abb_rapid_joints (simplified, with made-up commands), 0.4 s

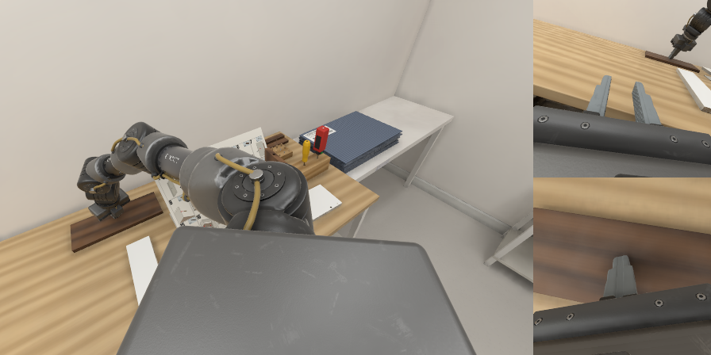R joints 78 41 -118 46 -37 0 -46, 674 -567 30, 38 -21 -90, -47 -88 1, 0. L joints 37 20 -117 93 67 -14 -143, 458 -9 60, 78 -63 -1, -63 -78 1, 32. Torso joints 857. Base. Head -85 42. Camera 55 -82 700, 7 -74 -67, -100 -9 0
T_ROB_R: MoveAbsJ [77.5,40.5,-118.4,45.6,-37.2,-0.5,-46.4], v10, fine, tool0;
T_ROB_R: g_MoveTo 0.0;
T_ROB_L: MoveAbsJ [36.8,20.3,-117.1,93.2,67.3,-14.4,-142.8], v10, fine, tool0;
T_ROB_L: g_MoveTo 31.9;
Set_torso [856.6];
Set_base [0.0,0.0,0.0];
Set_head [-85.0,41.9];

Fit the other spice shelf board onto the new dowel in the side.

T_ROB_R: MoveAbsJ [76.2,33.1,-117.7,38.3,-39.0,1.4,-45.3], v150, fine, tool0;
T_ROB_R: g_MoveTo 0.3;
T_ROB_L: MoveAbsJ [37.0,20.3,-117.0,93.0,67.0,-14.5,-142.5], v10, fine, tool0;
